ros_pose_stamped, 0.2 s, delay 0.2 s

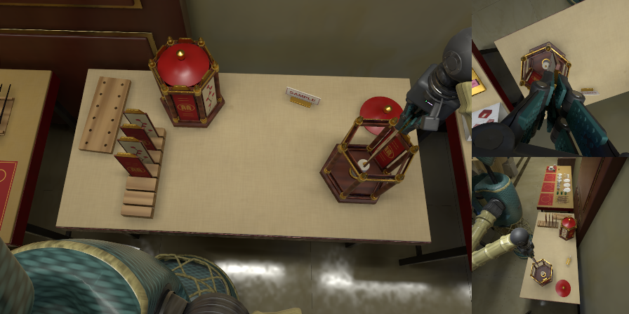R 557 -538 540, 1 1 -100, 50 87 1, 4. Base. Camera 156 -255 1252, 33 8 -94, 19 -98 -1
pose: {position: {x: 0.5567, y: -0.5380, z: 0.5400}, orientation: {x: 0.260, y: 0.966, z: 0.005, w: 0.003}}
gripper: {position: 0.0041}
base: {forward: 0.0000, left: 0.0000, turn_left: 0.000}

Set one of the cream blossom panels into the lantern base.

pose: {position: {x: 0.5719, y: -0.6050, z: 0.5383}, orientation: {x: 0.217, y: 0.976, z: 0.002, w: 0.004}}
gripper: {position: 0.0000}
